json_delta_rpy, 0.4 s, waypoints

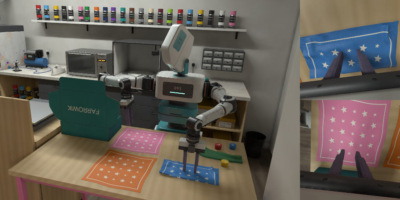R 354 -263 111, 0 12 -99, 100 1 0, 34. L 603 161 17, 0 1 -100, 0 100 1, 43. Base. Camera 1704 224 747, -92 -24 -32, -27 96 4

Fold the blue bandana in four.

{"right": {"position": {"x": 0.1, "y": 0.3, "z": 0.3}}, "left": {"position": {"x": -0.3, "y": 0.1, "z": -1.0}, "rotation": {"roll": -0.2, "pitch": -0.6, "yaw": 0.0}, "grip": 0.24}, "base": {"forward": -0.3, "left": -0.1, "turn_left": 0.0}}
